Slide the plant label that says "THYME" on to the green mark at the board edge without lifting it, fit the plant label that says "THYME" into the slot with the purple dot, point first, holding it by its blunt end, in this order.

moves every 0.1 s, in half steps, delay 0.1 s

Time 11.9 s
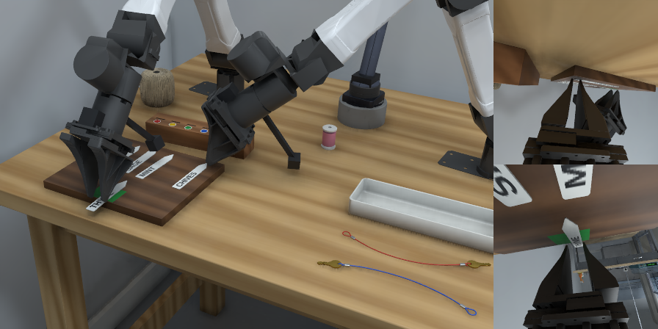C529 R446635462470578445588501453024 L488633494424563516474492404011

hold
hold
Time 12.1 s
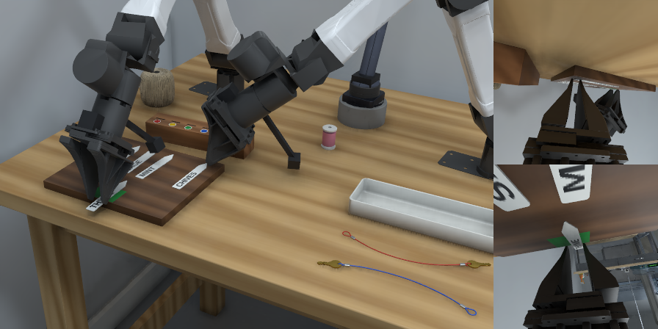C529 R446635461470578445588501453024 L488633494424563516474492404011

R499502498503500501488
hold
hold
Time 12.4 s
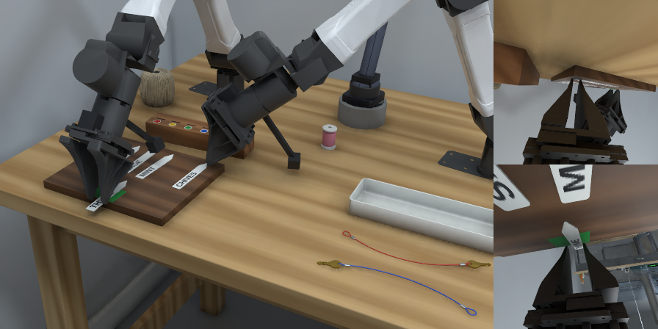C529 R445635462470578446588501453020 L488633494424563516474492404011

R502502499500502500495
R500496500 L533542502
